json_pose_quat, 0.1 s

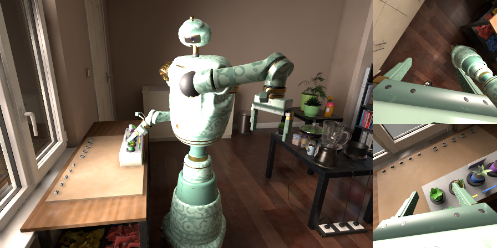R 297 -305 197, 52 -51 -68, -71 -71 0, 85. L 212 580 492, -1 0 -100, 0 -100 0, 110. Base. Camera 878 970 772, -59 -73 -33, -78 62 1
{"right": {"position": [0.297, -0.305, 0.197], "rotation": [0.150, 0.848, -0.350, 0.369], "gripper": 0.085}, "left": {"position": [0.212, 0.580, 0.492], "rotation": [0.002, -1.000, 0.000, 0.003], "gripper": 0.110}, "base": [0.000, 0.000, 0.000]}

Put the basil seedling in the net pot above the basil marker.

{"right": {"position": [0.280, -0.294, 0.204], "rotation": [0.153, 0.844, -0.354, 0.373], "gripper": 0.090}}
